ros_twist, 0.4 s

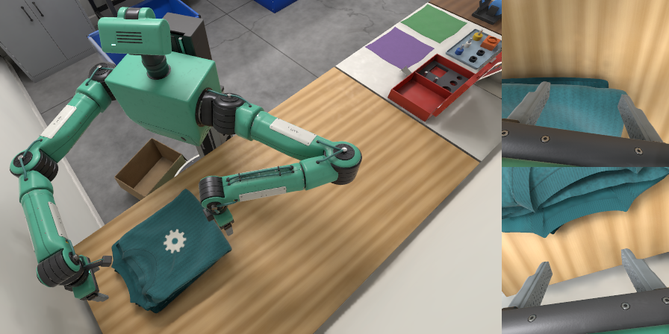R 695 55 951, 1 -1 -100, 60 80 0, 89. L 375 338 964, 1 -1 -100, 62 79 0, 88. Base. Camera 647 615 1900, -45 -24 -86, -37 93 -7

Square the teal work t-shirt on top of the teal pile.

right_twist: {linear: {x: -0.036, y: -0.018, z: 0.042}, angular: {x: 0.01, y: 0.01, z: -0.56}}
right_gripper: {position: 0.085}
left_twist: {linear: {x: 0.087, y: -0.017, z: 0.043}, angular: {x: 0.00, y: 0.01, z: -0.56}}
left_gripper: {position: 0.085}
cmd_vel: {linear: {x: 0.000, y: 0.000}, angular: {z: 0.000}}
